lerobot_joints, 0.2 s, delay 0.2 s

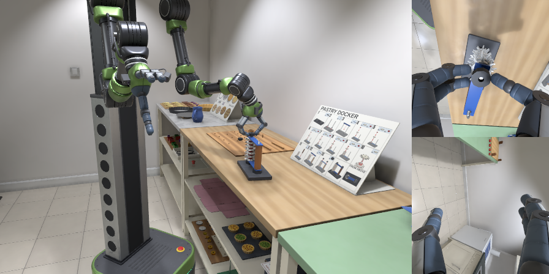R joints 35 9 121 0 -106 -1, 533 -537 375, 74 -50 -45, 37 -25 89, 126, tips 0 -75 146, 12 74 147, -12 74 147. L joints -20 10 90 -35 -83 -116, 550 117 151, -1 -1 -100, 70 71 -1, 30, tips 0 24 130, 12 -22 131, -12 -23 131. Torso joints 824. Base. Camera 966 -1069 482, -46 85 -26, 88 48 1
{"right_j1.pos": 35.2, "right_j2.pos": 8.8, "right_j3.pos": 120.8, "right_j4.pos": 0.2, "right_j5.pos": -106.4, "right_j6.pos": -0.7, "right_grip.pos": 100, "right_thumb_x.pos": 0.0, "right_thumb_y.pos": -74.9, "right_thumb_z.pos": 145.6, "right_index_x.pos": 11.5, "right_index_y.pos": 73.7, "right_index_z.pos": 146.7, "right_middle_x.pos": -11.5, "right_middle_y.pos": 73.7, "right_middle_z.pos": 146.7, "left_j1.pos": -19.7, "left_j2.pos": 10.0, "left_j3.pos": 90.1, "left_j4.pos": -35.3, "left_j5.pos": -82.5, "left_j6.pos": -115.8, "left_grip.pos": 23, "left_thumb_x.pos": 0.0, "left_thumb_y.pos": 24.3, "left_thumb_z.pos": 129.9, "left_index_x.pos": 11.5, "left_index_y.pos": -21.8, "left_index_z.pos": 131.0, "left_middle_x.pos": -11.5, "left_middle_y.pos": -22.9, "left_middle_z.pos": 131.3, "t1.pos": 823.7, "forward.pos": 0.0, "left.pos": 0.0, "turn_left.pos": 0.0}

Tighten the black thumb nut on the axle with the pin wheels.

{"right_j1.pos": 35.2, "right_j2.pos": 8.7, "right_j3.pos": 120.9, "right_j4.pos": 0.2, "right_j5.pos": -106.4, "right_j6.pos": -0.7, "right_grip.pos": 100, "right_thumb_x.pos": 0.0, "right_thumb_y.pos": -74.8, "right_thumb_z.pos": 145.6, "right_index_x.pos": 11.5, "right_index_y.pos": 73.6, "right_index_z.pos": 146.8, "right_middle_x.pos": -11.5, "right_middle_y.pos": 73.6, "right_middle_z.pos": 146.8, "left_j1.pos": -20.0, "left_j2.pos": 19.4, "left_j3.pos": 77.2, "left_j4.pos": -38.6, "left_j5.pos": -110.5, "left_j6.pos": -75.1, "left_grip.pos": 24, "left_thumb_x.pos": 0.0, "left_thumb_y.pos": 23.9, "left_thumb_z.pos": 129.8, "left_index_x.pos": 11.5, "left_index_y.pos": -22.4, "left_index_z.pos": 130.9, "left_middle_x.pos": -11.5, "left_middle_y.pos": -22.6, "left_middle_z.pos": 131.2, "t1.pos": 823.7, "forward.pos": 0.0, "left.pos": 0.0, "turn_left.pos": 0.0}
